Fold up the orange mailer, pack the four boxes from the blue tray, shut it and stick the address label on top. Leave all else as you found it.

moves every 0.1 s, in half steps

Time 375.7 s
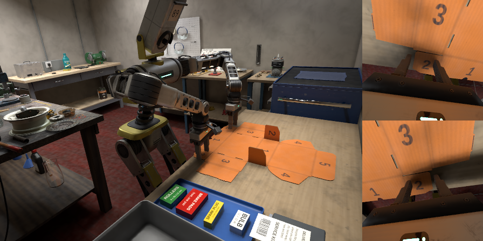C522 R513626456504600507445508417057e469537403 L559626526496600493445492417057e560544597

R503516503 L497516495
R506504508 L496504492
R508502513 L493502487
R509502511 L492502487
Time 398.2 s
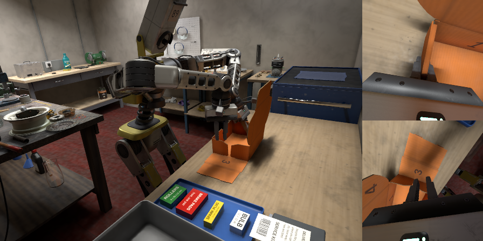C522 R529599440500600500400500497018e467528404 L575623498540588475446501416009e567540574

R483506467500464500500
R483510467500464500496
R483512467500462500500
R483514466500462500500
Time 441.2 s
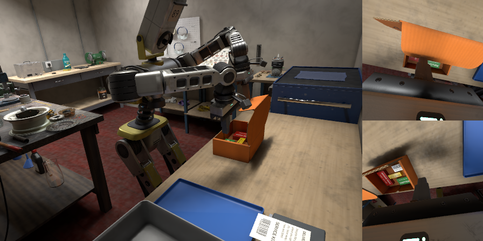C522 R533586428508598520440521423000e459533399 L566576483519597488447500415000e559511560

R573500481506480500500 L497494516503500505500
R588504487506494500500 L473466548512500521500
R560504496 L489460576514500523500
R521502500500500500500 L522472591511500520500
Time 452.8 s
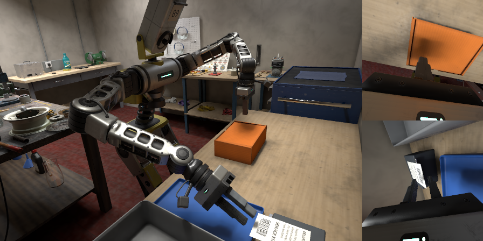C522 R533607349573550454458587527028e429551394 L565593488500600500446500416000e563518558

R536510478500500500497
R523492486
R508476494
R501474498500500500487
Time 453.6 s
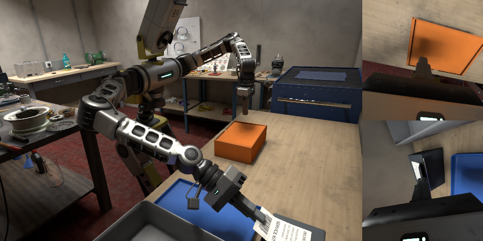C522 R538604346573550453458587527000e435549394 L565593488500600500446500416000e563518558

R496420513500486500500
R494408538501478498500e463444503
R498430566501470498500e459468504
R503464591501466498500e461494503
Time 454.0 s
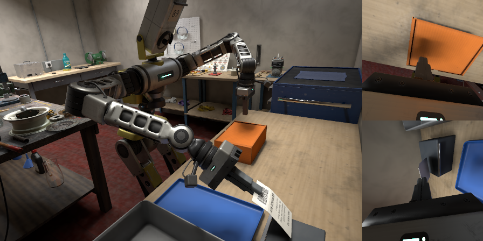C522 R537588354580549465455587520000e428539394 L565594488500600500446500416000e563518558

R508488609501464498500e466512502
R507502618501462498500e477516501
R507502618501462496500e485504502
R506500617501462496500
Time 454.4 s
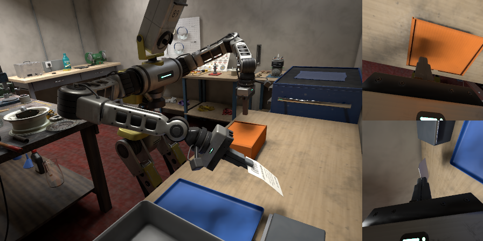C522 R539586375586548486453588510000e422541395 L565593488500600500446500416000e563518558

R505502619501462498500
R505504619501462498500
R505502619501464498500
R503502618501464498500
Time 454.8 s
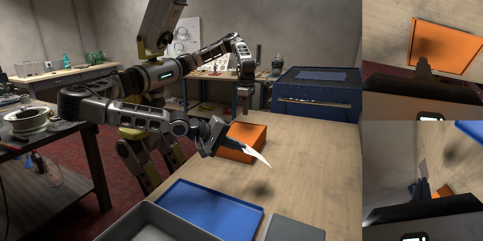C522 R540587403588546513454589496000e423542394 L565593488500600500446500416000e563518558

R503502618501462496500
R501502618501462496500
R501500618499462497500
R502500616499462497500e539514497
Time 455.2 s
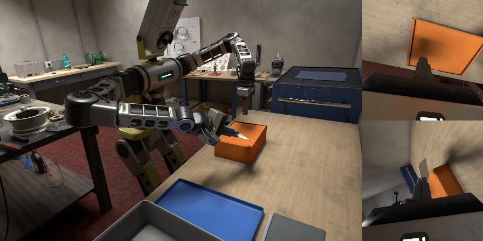C522 R541587429582544537459590484000e428546394 L565593488500600500446500416000e563518558

R502502614501462496500e544518499
R507506607503464497500e556526503
R514508596501464498500e563530505
R522510584501462498500e568536509
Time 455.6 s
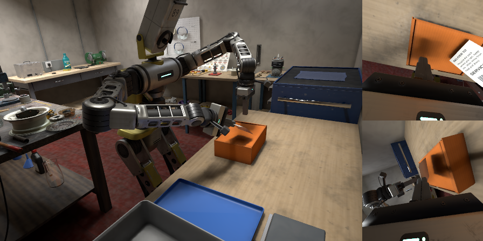C522 R543588450571542556466591475000e439551394 L565593488500600500446500416000e563518558

R529512576501462498500
R533514569501462498500
R534514561501466496500
R520508536501480498500
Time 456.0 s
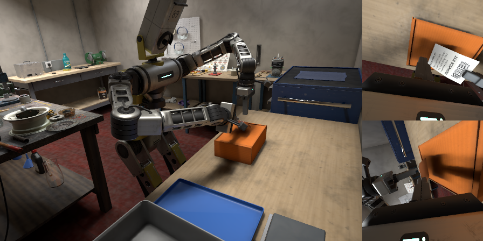C522 R549590466553541574475591467000e456560398 L565593488500600500446500416000e563519558

R507504513
hold
R501500498500500500500
R501500498
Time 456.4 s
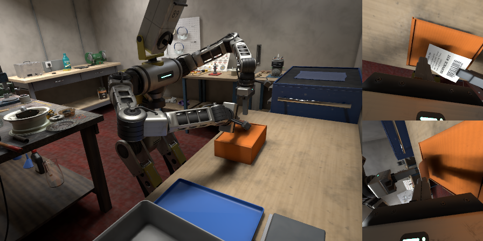C522 R551591469549541577478591466000e458561399 L565593488500600500446500416000e563519558

hold
R501504498 L499504496
R506528487 L496522478
R512552476 L493540460
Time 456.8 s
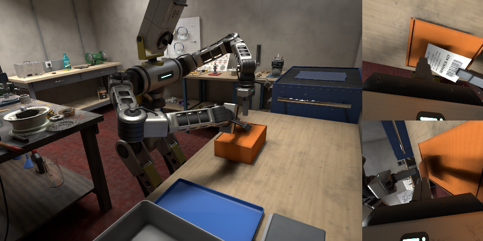C522 R552593468549541577478591465000e458563399 L564595486500600500446500416000e563520555

R507558477 L493548462
R498550485 L491546476
R496534492 L493538489
R497520497 L496532492
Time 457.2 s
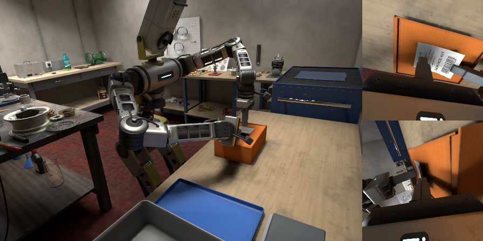C522 R552604464549541577478591466000e457569401 L562605481500600500446500416000e564524548

R499510497 L499528496
R500502500500500500510 L498522499e500504492
R500496500500500500507 L500512500
R497494495 L499512502
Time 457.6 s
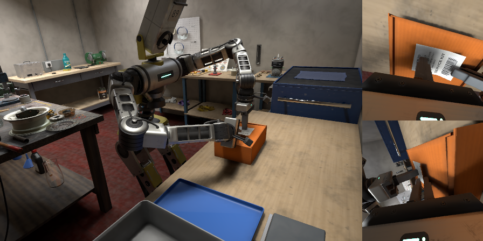C522 R552605464549541577478591466004e457570401 L562608480500600500447500415000e564525547

R488490479500500500505
R477486459500500500508 L500508500
R466478441 L495490494
R460466433500500500512 L490472484500500500510
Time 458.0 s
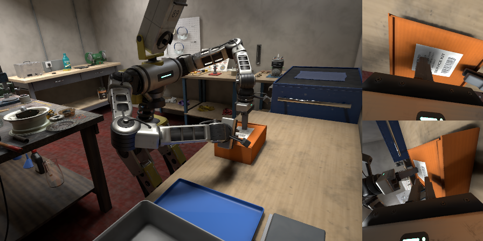C522 R548602458549541577478591466012e450568399 L562608480500600500447500415000e564525546

R458454434 L472468456500500500508
R461442438500500500522 L458482434500500500518
R466438441 L467510446
R468440448500500500514 L485530474
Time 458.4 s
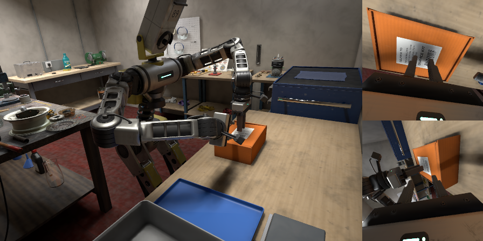C522 R538590442549541577478591466046e439562395 L555604469500600500446500416028e561525537

R480462471 L496534492
R495486490 L499526497
L500516500
hold
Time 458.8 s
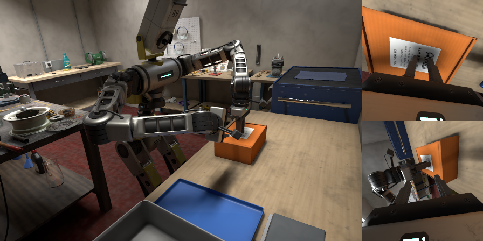C522 R536585439549541577478591465060e437560395 L555608468501600500447500415028e561527535

hold
L500508500
L503476505e498482508
L507436511e495462522
